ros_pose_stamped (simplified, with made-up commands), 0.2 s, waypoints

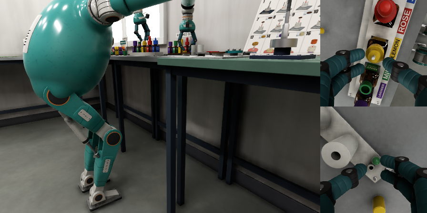R 530 -254 904, 0 0 -100, -77 64 0, 18, tips 0 -18 146, 12 17 147, -12 17 147. L 396 5 969, 15 -8 -99, -97 -19 -14, 24, tips 0 21 145, 12 -20 146, -12 -20 146. Base. Camera -270 -1100 883, 56 78 -28, 81 -58 -2
right_pose: {position: {x: 0.5304, y: -0.2539, z: 0.9040}, orientation: {x: 0.423, y: -0.906, z: 0.000, w: 0.002}}
right_gripper: {position: 0.0179}
right_thumb: {thumb_x: 0.0000, thumb_y: -0.0180, thumb_z: 0.1455}
right_index: {index_x: 0.0115, index_y: 0.0169, index_z: 0.1466}
right_middle: {middle_x: -0.0115, middle_y: 0.0170, middle_z: 0.1468}
left_pose: {position: {x: 0.3965, y: 0.0050, z: 0.9686}, orientation: {x: -0.766, y: 0.637, z: -0.084, w: 0.019}}
left_gripper: {position: 0.0235}
left_thumb: {thumb_x: 0.0000, thumb_y: 0.0209, thumb_z: 0.1452}
left_index: {index_x: 0.0115, index_y: -0.0197, index_z: 0.1464}
left_middle: {middle_x: -0.0115, middle_y: -0.0196, middle_z: 0.1463}
base: {forward: 0.0000, left: 0.0000, turn_left: 0.000}

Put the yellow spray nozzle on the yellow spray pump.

right_pose: {position: {x: 0.5301, y: -0.2542, z: 0.9041}, orientation: {x: 0.419, y: -0.908, z: 0.000, w: 0.002}}
right_gripper: {position: 0.0182}
right_thumb: {thumb_x: 0.0000, thumb_y: -0.0179, thumb_z: 0.1455}
right_index: {index_x: 0.0115, index_y: 0.0174, index_z: 0.1465}
right_middle: {middle_x: -0.0115, middle_y: 0.0171, middle_z: 0.1472}
left_pose: {position: {x: 0.4004, y: 0.0006, z: 0.9885}, orientation: {x: -0.768, y: 0.640, z: -0.011, w: 0.004}}
left_gripper: {position: 0.0171}
left_thumb: {thumb_x: 0.0000, thumb_y: 0.0172, thumb_z: 0.1443}
left_index: {index_x: 0.0115, index_y: -0.0170, index_z: 0.1456}
left_middle: {middle_x: -0.0115, middle_y: -0.0180, middle_z: 0.1454}
base: {forward: -0.0002, left: -0.0002, turn_left: 0.000}
